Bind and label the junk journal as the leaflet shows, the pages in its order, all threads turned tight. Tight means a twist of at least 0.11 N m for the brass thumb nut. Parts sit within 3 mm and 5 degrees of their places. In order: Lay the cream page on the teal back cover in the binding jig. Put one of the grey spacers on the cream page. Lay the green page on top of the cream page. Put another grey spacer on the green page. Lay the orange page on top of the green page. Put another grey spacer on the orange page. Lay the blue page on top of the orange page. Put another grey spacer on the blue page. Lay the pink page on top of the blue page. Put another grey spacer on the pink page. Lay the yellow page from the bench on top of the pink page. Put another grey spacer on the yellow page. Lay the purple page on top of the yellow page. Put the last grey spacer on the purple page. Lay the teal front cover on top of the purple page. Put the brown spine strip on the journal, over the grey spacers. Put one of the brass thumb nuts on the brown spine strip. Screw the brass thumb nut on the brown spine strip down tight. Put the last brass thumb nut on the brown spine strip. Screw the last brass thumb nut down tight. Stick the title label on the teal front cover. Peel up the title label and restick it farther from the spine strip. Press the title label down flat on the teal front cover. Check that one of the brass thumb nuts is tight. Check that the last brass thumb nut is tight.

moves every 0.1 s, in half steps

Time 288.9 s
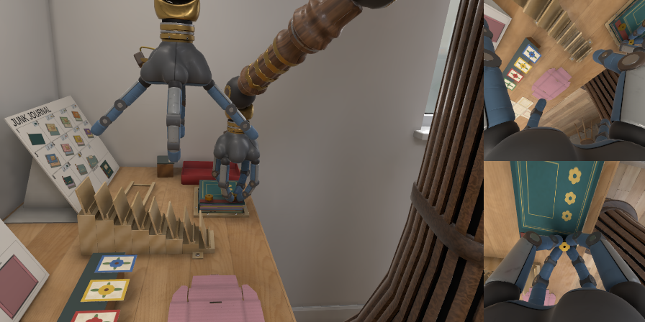C517 R500591467500600500582500443017t500482678i518499678m501519678r481499677e552461399 L471539407500600500488500599136t500582679i646500657m500426679r354500657e488410323

R502498501500608500500 Lt500492500m500512500
R502498501500608500500i489501494m498488493 Lt500492500m500512500
R502498501500608500500 Lt500492500m500512500
R502498501500608500500 Lt500491500m500513500
R502498501500608500500 Lt500489500m500513500
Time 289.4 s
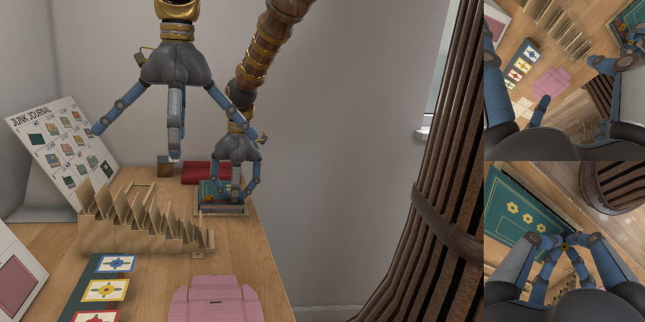C517 R500591467499600500503500400017t500482678i518500678m500519677r481499677e536444406 L471539407500600500488500599109t500570679i646500657m500442679r354500657e488410323

R502498501498604499500 Lt500488500m500513500
R501498503498600499500e451460541 Lt500488500m500513500
R501498503500596500500e473476524 Lt500487500m500513500
R502498501500594500500e488494512 Lt500487499m500513499
R502498501500594500500e496502505 Lt500487499m500514499
